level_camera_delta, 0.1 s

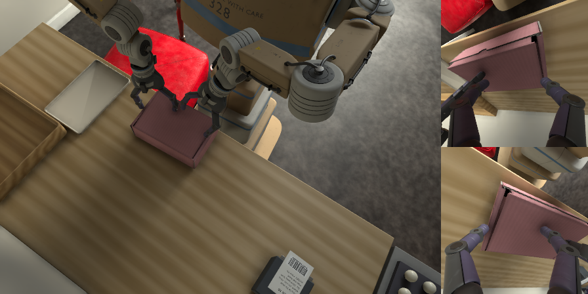R -143 849 489, 13 97 -18, 98 -16 -14, 92, tips 0 -54 146, 0 54 147. L -22 819 430, -41 90 -16, 65 16 -74, 92, tips 0 55 146, 0 -54 147. Base. Camera 945, 6 92 39, 100 -6 0

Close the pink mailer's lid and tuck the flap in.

R500502501500499512499t500499499i500499500 L480492474501492505500t500500500i500500500 B500500500
